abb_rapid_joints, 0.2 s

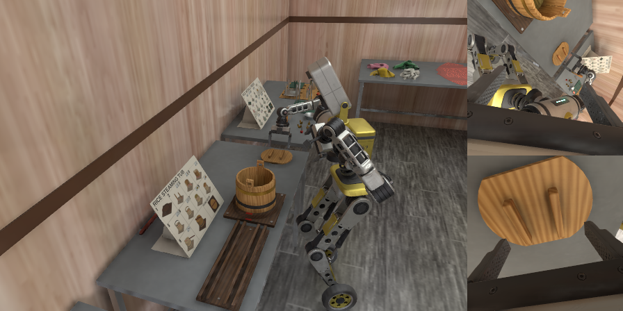R joints 107 114 -117 128 -85 72 -53, 264 -370 73, 15 34 -93, -91 41 0, 110. L joints 105 92 -51 115 -33 99 -117, 248 283 414, 17 -68 -71, 17 -69 70, 110. Torso joints 390. Base. Camera 626 1546 1117, -3 -87 -50, -100 6 -4
T_ROB_R: MoveAbsJ [107.5,114.3,-117.0,128.2,-84.9,72.2,-53.3], vmax, fine, tool0;
T_ROB_R: g_MoveTo 110.0;
T_ROB_L: MoveAbsJ [104.9,92.4,-51.1,115.2,-33.2,99.3,-116.6], vmax, fine, tool0;
T_ROB_L: g_MoveTo 110.0;
Set_torso [390.3];
Set_base [0.0,0.0,0.0];

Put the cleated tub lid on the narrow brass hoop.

T_ROB_R: MoveAbsJ [107.7,110.8,-117.4,125.2,-83.5,71.6,-54.8], vmax, fine, tool0;
